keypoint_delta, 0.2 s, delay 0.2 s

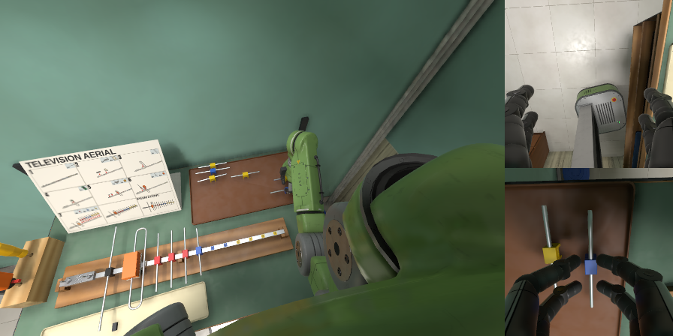R 152 704 406, 0 100 1, 23 1 -97, 17, tips 18 -17 147, 18 17 146, -18 17 146, -18 -17 146. L -484 626 -311, 0 100 0, -15 0 99, 126, tips 18 74 147, 18 -74 147, -18 -74 147, -18 74 147. Base. Head -25 55. Camera 760, 0 82 57, 100 0 0

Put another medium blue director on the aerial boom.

R499509498501500496499500504t500500500i500500500m500499500r500500500 L500500500 B500500500
